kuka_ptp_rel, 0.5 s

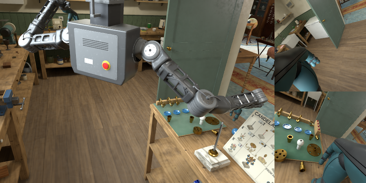R joints -30 54 45 74 94 -77 -62, 315 -689 205, -5 11 -99, 93 36 0, 24, tips 16 20 124, 15 74 126, 7 43 74, -10 40 66. L joints -35 69 84 124 90 -102 13, 325 501 571, 0 0 -100, -100 0 0, 96, tips 15 12 123, 21 -106 124, 4 -106 125, -13 -107 122. Torso joints 563. Base. Camera -868 -588 861, 81 37 -46, 44 -90 6

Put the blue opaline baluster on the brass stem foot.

R: PTP_REL {A1 4.54, A2 4.80, A3 -3.76, A4 2.23, A5 -4.28, A6 5.41, A7 8.31}
L: PTP_REL {A1 0.01, A2 -0.02, A3 0.03, A4 -0.01, A5 0.00, A6 -0.05, A7 -0.04}
